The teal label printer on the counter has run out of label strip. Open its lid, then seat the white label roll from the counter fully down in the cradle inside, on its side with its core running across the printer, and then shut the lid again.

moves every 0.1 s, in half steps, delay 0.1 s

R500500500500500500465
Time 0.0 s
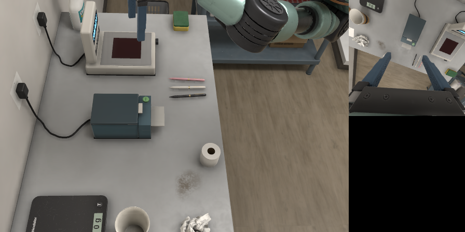C555 R485643413496600493469506595080e542598369

R503510500500502503500
R506524499501504506500
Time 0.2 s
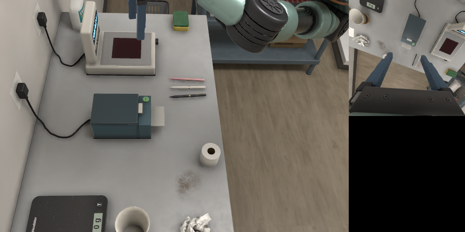C555 R485644413495600493470506595057e542598368

R511548499500506510500
R517576501498508516500
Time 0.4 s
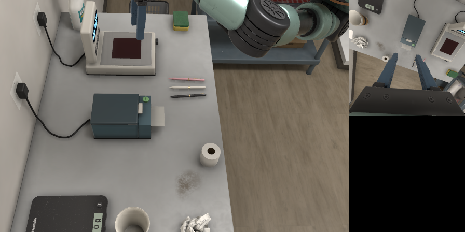C555 R486649413491599493472505596045e544600365

R520594500498510522500
R523600500500512523500
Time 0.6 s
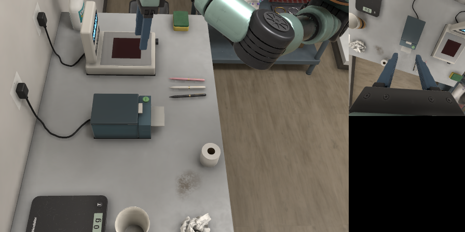C555 R488660413483598492475504597045e546604360

R526602500500514523500
R526602500500514523500
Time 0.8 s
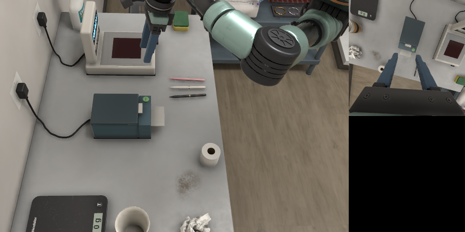C555 R491671413474596493480502598045e550609355

R524602501497512523500e523558467
R524600501497512523500e520560475
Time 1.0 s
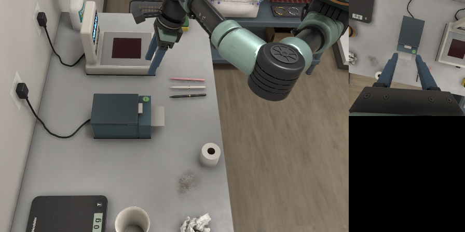C555 R494683413465594493485501599045e552615352

R519598502500514523500e522558479
R509598502500512520500
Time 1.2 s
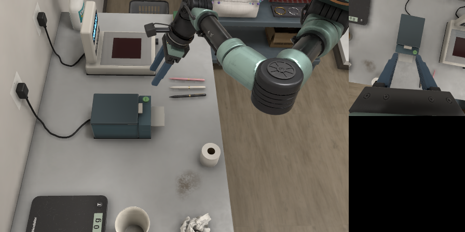C555 R496694413457590495490500599045e555622349

R493594499499510517500
R473586499500508513500
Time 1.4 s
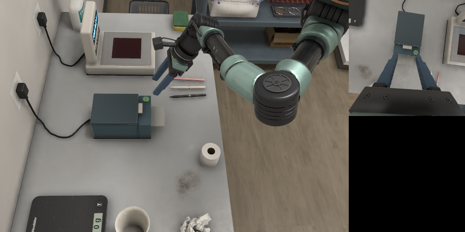C555 R497702413452588497493500600045e555625349

R466568499499504507500
R473548499499502504500
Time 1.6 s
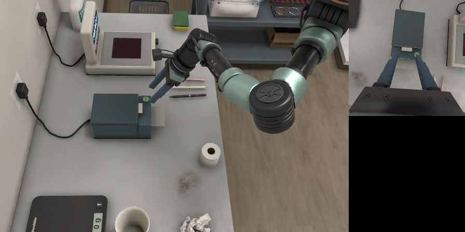C555 R492713413448586498496500600045e555635350

R484524498
R493508499
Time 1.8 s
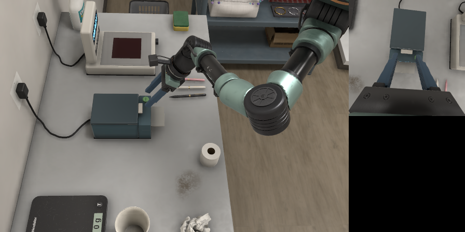C555 R490716413448585498496500600045e554637350

hold
hold
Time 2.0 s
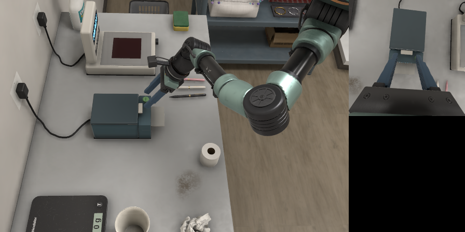C555 R490716413447585498496500600045e554637350

R496508499
R491518498e494504505
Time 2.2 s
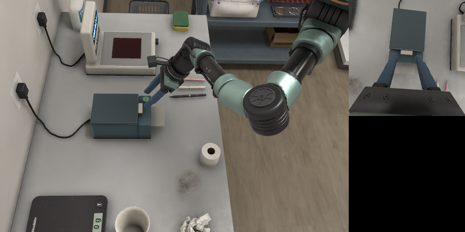C555 R490717413447585498496500600045e554638350

R486532499
R482540501500502500500
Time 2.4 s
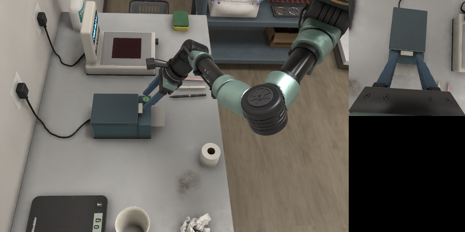C555 R489719413447585498496500600045e554638351

R482540501
R483530499
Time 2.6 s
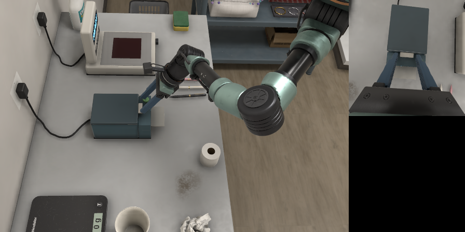C555 R486724413448585498497500600045e552642353

R488520499
R493512499
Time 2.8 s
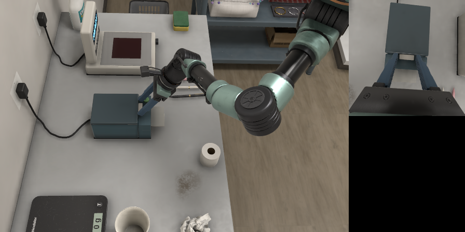C555 R484727413448585498497500600045e552643354

hold
hold
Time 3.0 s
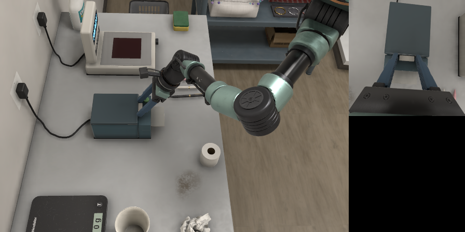C555 R484728413447585498497500600045e552644354

hold
R500500500500500500460
R500500500500500500460
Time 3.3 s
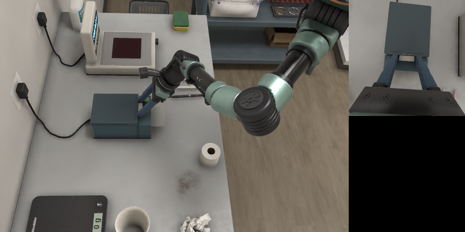C555 R484728413447585498497500600045e552644354

R500500500500500500460
hold
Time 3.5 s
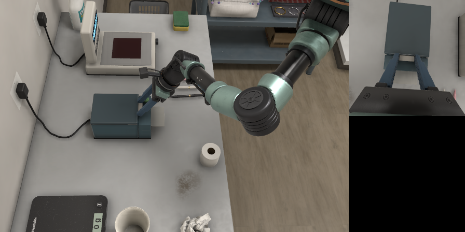C555 R484728413447585498497500600040e552644354

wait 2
R500492500
R499482502
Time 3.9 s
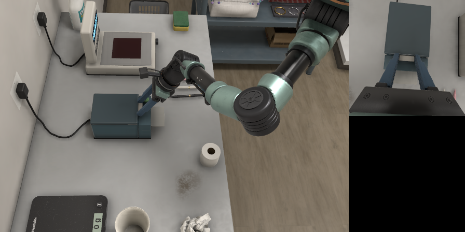C555 R484727413448585498497500600040e552643354

R497466500
R493452499e494462495
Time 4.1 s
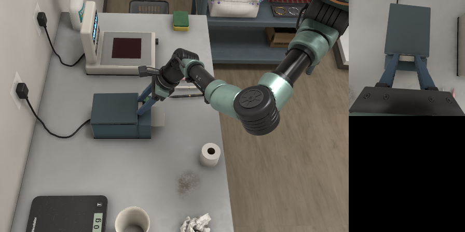C555 R484724413448586498497500600040e551641353

R484442501500500500500e490452497
R477434500500500497500e490454500
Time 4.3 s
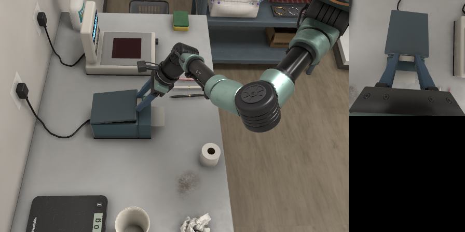C555 R482718413449586498497500600040e550636353

R466428499e490458503
R457428500500500500500e485454509
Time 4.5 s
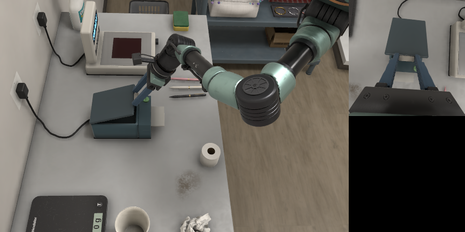C555 R479710413450587498497500600040e549631353

R447432500500500500500
R440438499
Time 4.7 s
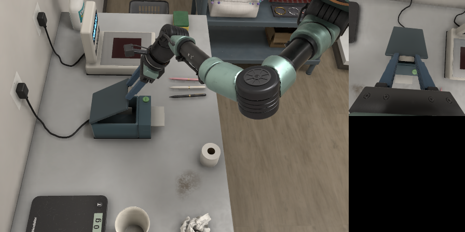C555 R474702413451587498497500600040e547626355

R431446497501500498500
R426454498500500497500
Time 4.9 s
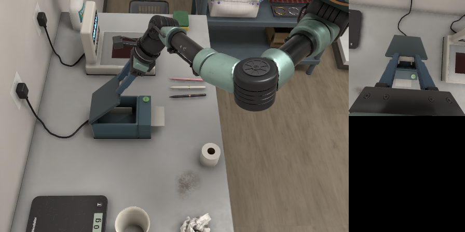C555 R466696413452587499497500600040e544623357

R424466500500500497500
R426474498
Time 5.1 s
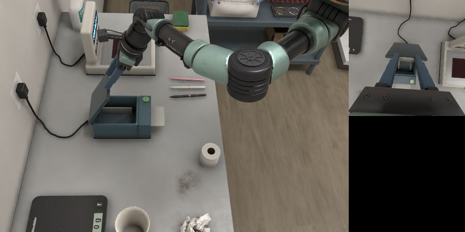C555 R458692412453588498497500600039e541621361

R427484499500500500500
R430492499500500500500
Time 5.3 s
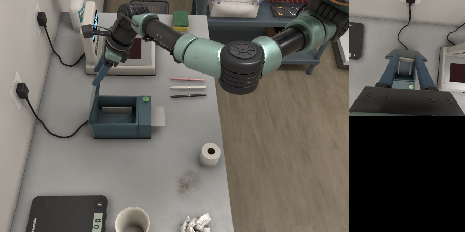C555 R450690412454589499497500600040e537622366

R443498499500500500500
R453502499500500500500
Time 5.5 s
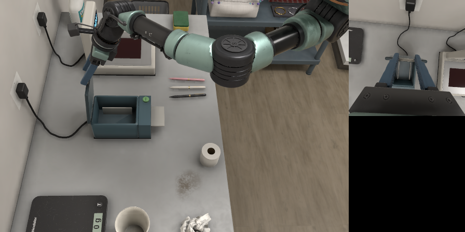C555 R444689412455589499497500600040e534623370

R464504500
R474504500
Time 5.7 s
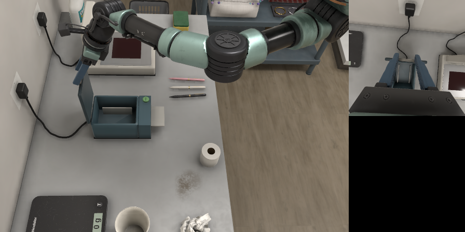C555 R439689412455589499497500600040e532624373

hold
hold
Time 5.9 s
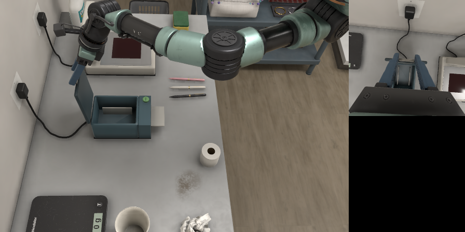C555 R438690412455589499497500600040e531624375

R499502502
hold
R500500500
hold
